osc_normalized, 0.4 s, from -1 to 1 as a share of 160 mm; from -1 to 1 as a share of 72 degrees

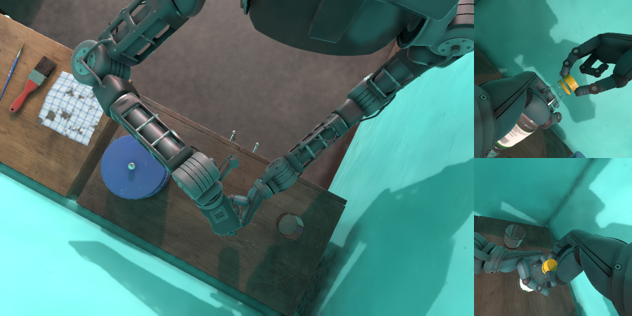R 518 -110 219, 0 1 -100, 79 62 1, 23, tips 14 27 123, 23 65 125, 5 65 125, -10 43 56. L 533 -145 152, 28 -96 1, -96 -28 -6, 8, tips 17 -27 123, 21 -52 124, 4 -48 122, -12 -55 120. Base. Camera 455 -102 1025, -10 -2 -99, -22 98 0

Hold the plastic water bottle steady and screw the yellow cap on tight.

[0.000, 0.001, 0.007, 0.002, 0.001, -0.089, 0.84, 0.009, 0.047, -0.019, 0.000, -0.029, -0.012, 0.004, -0.025, -0.014, 0.000, 0.000, 0.000, 0.000, 0.000, 0.000, 0.000, 0.000, 0.000, 1.00, 0.000, 0.000, 0.000, 0.000, -0.007, 0.005, 0.000, 0.008, -0.004, 0.000, 0.000, 0.000, 0.000, 0.000, 0.000]
